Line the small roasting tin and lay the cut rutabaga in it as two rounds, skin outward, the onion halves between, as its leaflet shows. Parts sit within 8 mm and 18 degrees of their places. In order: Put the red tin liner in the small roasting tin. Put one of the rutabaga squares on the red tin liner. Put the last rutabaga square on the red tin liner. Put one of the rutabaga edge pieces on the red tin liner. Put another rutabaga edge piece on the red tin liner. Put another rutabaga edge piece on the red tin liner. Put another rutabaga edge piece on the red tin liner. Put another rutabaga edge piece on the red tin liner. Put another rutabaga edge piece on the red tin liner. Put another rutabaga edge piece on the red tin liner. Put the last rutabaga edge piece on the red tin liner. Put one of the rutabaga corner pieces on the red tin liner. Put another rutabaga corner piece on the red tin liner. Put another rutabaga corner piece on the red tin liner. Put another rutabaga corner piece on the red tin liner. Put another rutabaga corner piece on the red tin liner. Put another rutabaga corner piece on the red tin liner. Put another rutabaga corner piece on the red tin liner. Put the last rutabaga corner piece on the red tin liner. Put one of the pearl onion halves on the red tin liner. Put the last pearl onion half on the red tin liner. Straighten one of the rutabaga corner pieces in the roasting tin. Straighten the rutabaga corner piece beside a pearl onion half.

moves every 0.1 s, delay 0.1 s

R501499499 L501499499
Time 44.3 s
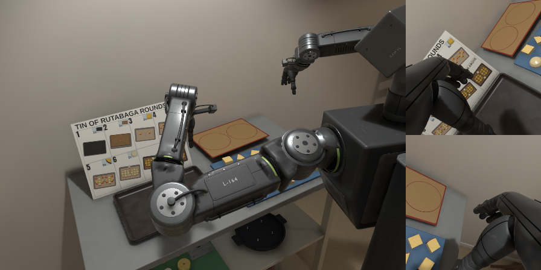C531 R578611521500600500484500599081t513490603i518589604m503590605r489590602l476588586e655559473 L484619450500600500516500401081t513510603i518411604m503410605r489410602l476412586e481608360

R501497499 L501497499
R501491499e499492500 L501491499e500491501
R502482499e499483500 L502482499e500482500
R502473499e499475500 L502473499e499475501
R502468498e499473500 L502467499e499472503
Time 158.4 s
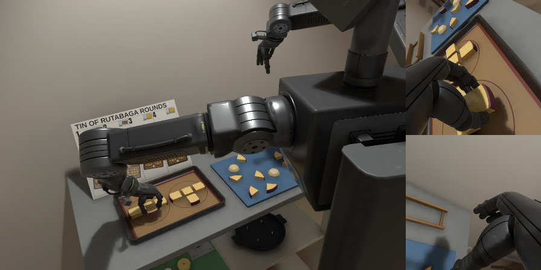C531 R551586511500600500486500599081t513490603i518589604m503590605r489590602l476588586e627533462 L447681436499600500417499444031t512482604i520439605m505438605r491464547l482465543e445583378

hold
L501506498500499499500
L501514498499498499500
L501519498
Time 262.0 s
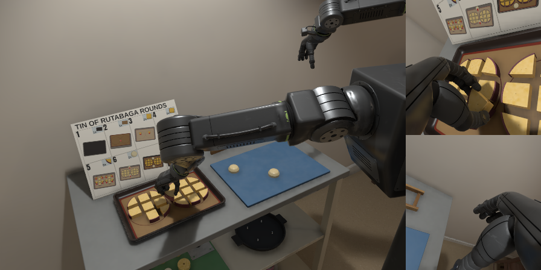C531 R591586518500600500486500599081t513490603i518589604m503590605r489590602l476588586e667533469 L460675448501600500597500476030t512481604i520440605m505437606r491465547l482466543e486581385

L449510467500476500500
L454510470500478501500
L461508474500481501500
L473505482500486501500
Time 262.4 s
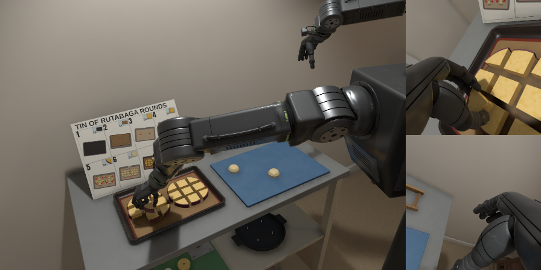C531 R591586518500600500486500599081t513490603i518589604m503590605r489590602l476588586e667533469 L443679437501600500600499503030t512481604i520440605m505437606r491465547l482466543e486583386

L486502490
L495500496
L500499498
hold
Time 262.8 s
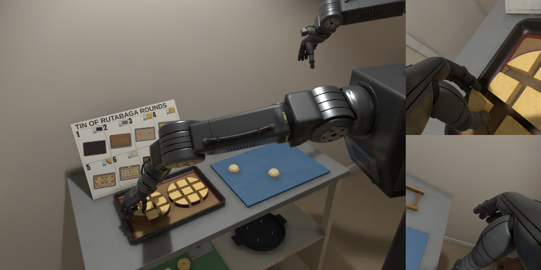C531 R591586518500600500486500599081t513490603i518589604m503590605r489590602l476588586e667533469 L435681433500600500599500516030t512481604i520440605m505437606r491465547l482466543e486586387

hold
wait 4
L502507499500499500500
L502514500
L502520499499498500500
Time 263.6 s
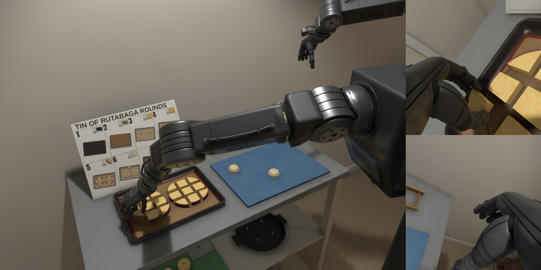C531 R591586518500600500486500599081t513490603i518589604m503590605r489590602l476588586e667533469 L435681433500600500599500516030t512481604i520440605m505437606r491465547l482466543e486586387

L501519499
L501513499
L502506499500500500500
hold
